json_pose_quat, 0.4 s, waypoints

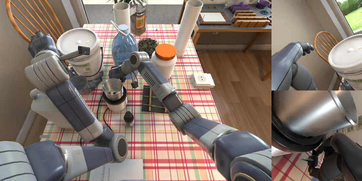R 548 104 50, 27 3 -96, -10 99 0, 14, tips 16 26 124, 16 66 125, 6 43 66, -10 41 59, -21 40 53. L 489 300 308, 49 25 -83, -68 -49 -55, 96, tips 15 23 117, 21 -117 118, 4 -117 119, -12 -118 115, -28 -114 95. Base. Head 0 57. Camera 103 1 656, 54 0 -84, 0 -100 0
{"right": {"position": [0.548, 0.104, 0.050], "rotation": [0.135, -0.050, 0.990, 0.008], "gripper": 0.014, "thumb": [0.016, 0.026, 0.124], "index": [0.016, 0.066, 0.125], "middle": [0.006, 0.043, 0.066], "ring": [-0.010, 0.041, 0.059], "little": [-0.021, 0.040, 0.053]}, "left": {"position": [0.489, 0.300, 0.308], "rotation": [0.234, -0.847, 0.446, -0.167], "gripper": 0.096, "thumb": [0.015, 0.023, 0.117], "index": [0.021, -0.117, 0.118], "middle": [0.004, -0.117, 0.119], "ring": [-0.012, -0.118, 0.115], "little": [-0.028, -0.114, 0.095]}, "base": [0.000, 0.000, 0.000], "head": [0.001, 1.001]}

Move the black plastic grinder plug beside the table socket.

{"right": {"position": [0.546, 0.103, 0.064], "gripper": 0.000, "thumb": [0.016, 0.041, 0.120], "index": [0.018, 0.049, 0.120], "middle": [0.006, 0.044, 0.064], "ring": [-0.011, 0.042, 0.057], "little": [-0.021, 0.041, 0.051]}, "left": {"ring": [-0.013, -0.118, 0.115]}, "head": [-0.002, 1.000]}
